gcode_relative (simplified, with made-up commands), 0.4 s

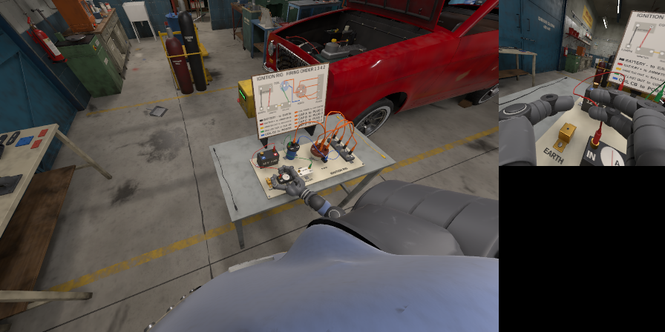R 546 -408 963, 96 27 -9, 28 -95 16, 23, tips 0 -24 159, 15 22 160, -15 22 160. Base. Camera 117 -41 1723, 56 -26 -79, -43 -90 0

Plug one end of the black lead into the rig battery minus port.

G91 G1 X53.7 Y42.5 Z12.9 A-4.0 B10.4 C17.0 S22.8
